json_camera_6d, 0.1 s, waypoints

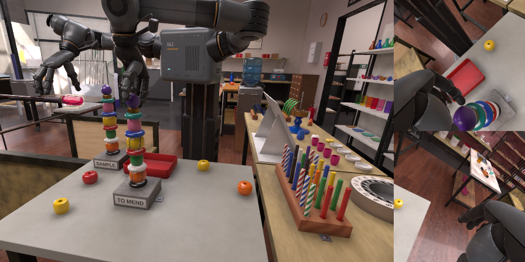R -475 -148 718, -3 95 31, -43 26 -86, 96, tips 17 -13 122, 29 106 123, 6 107 125, -18 107 121. L -175 -88 554, -18 98 -8, -17 -11 -98, 28, tips 17 -16 123, 26 -76 125, 6 -44 75, -13 -41 67. Camera 401, 3 -95 -31
{"right": {"position": [-0.475, -0.148, 0.718], "rotation": [0.902, 0.157, -0.402, -0.431, 0.265, -0.863], "gripper": 0.096, "thumb": [0.017, -0.013, 0.122], "index": [0.029, 0.106, 0.123], "middle": [0.006, 0.107, 0.125], "ring": [-0.018, 0.107, 0.121]}, "left": {"position": [-0.175, -0.088, 0.554], "rotation": [0.970, 0.160, -0.182, -0.166, -0.109, -0.980], "gripper": 0.028, "thumb": [0.017, -0.016, 0.123], "index": [0.026, -0.076, 0.125], "middle": [0.006, -0.044, 0.075], "ring": [-0.013, -0.041, 0.067]}}

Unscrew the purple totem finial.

{"right": {"position": [-0.475, -0.148, 0.718], "rotation": [0.903, 0.156, -0.400, -0.428, 0.266, -0.864], "gripper": 0.096, "thumb": [0.017, -0.013, 0.122], "index": [0.029, 0.106, 0.124], "middle": [0.006, 0.107, 0.125], "ring": [-0.018, 0.107, 0.121]}, "left": {"position": [-0.172, -0.088, 0.554], "rotation": [0.646, 0.313, -0.697, -0.668, -0.210, -0.714], "gripper": 0.029, "thumb": [0.016, -0.015, 0.123], "index": [0.026, -0.077, 0.125], "middle": [0.006, -0.044, 0.074], "ring": [-0.013, -0.040, 0.066]}}
